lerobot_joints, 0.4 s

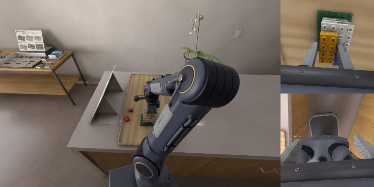R joints -41 18 1 60 -17 114 36, 369 -78 444, 0 0 -100, 0 -100 0, 110. L joints -41 24 -123 126 23 50 69, 153 459 107, 1 -1 -100, 30 95 0, 38. Torso joints 583. Base. Head 76 44. Camera -8 81 681, 17 70 -70, 97 -24 0
{"right_j1.pos": -40.9, "right_j2.pos": 18.0, "right_j3.pos": 0.6, "right_j4.pos": 60.5, "right_j5.pos": -16.5, "right_j6.pos": 114.4, "right_j7.pos": 36.4, "right_grip.pos": 100, "left_j1.pos": -40.7, "left_j2.pos": 24.0, "left_j3.pos": -123.0, "left_j4.pos": 125.8, "left_j5.pos": 23.1, "left_j6.pos": 49.5, "left_j7.pos": 68.9, "left_grip.pos": 35, "t1.pos": 583.0, "forward.pos": 0.0, "left.pos": 0.0, "turn_left.pos": 0.0, "pan.pos": 76.0, "tilt.pos": 44.1}

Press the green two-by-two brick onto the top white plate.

{"right_j1.pos": -40.9, "right_j2.pos": 17.9, "right_j3.pos": 0.6, "right_j4.pos": 60.6, "right_j5.pos": -16.5, "right_j6.pos": 114.3, "right_j7.pos": 36.4, "right_grip.pos": 100, "left_j1.pos": -38.3, "left_j2.pos": 23.4, "left_j3.pos": -122.8, "left_j4.pos": 116.9, "left_j5.pos": 21.0, "left_j6.pos": 57.3, "left_j7.pos": 69.6, "left_grip.pos": 38, "t1.pos": 583.1, "forward.pos": 0.0, "left.pos": -0.1, "turn_left.pos": 0.0, "pan.pos": 75.9, "tilt.pos": 44.0}
